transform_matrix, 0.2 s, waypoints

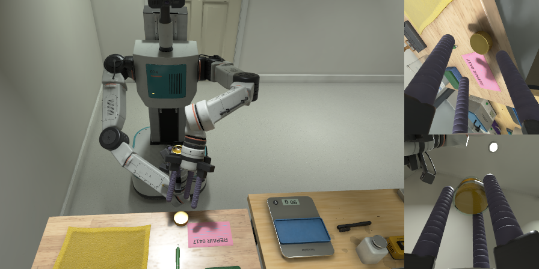R 667 46 48, 0 0 100, -47 88 0, 50. L 875 56 70, 58 -21 -79, -75 26 -61, 69. Camera 1367 32 777, -73 10 -67, 8 100 5
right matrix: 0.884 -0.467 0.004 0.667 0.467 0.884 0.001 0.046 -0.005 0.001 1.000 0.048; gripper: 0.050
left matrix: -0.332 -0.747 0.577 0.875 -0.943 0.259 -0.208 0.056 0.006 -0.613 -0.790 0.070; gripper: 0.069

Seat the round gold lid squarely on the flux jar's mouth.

right matrix: 0.884 -0.467 0.003 0.667 0.467 0.884 0.002 0.046 -0.004 0.000 1.000 0.049; gripper: 0.040
left matrix: -0.329 -0.741 0.585 0.884 -0.944 0.257 -0.206 0.053 0.002 -0.620 -0.784 0.059
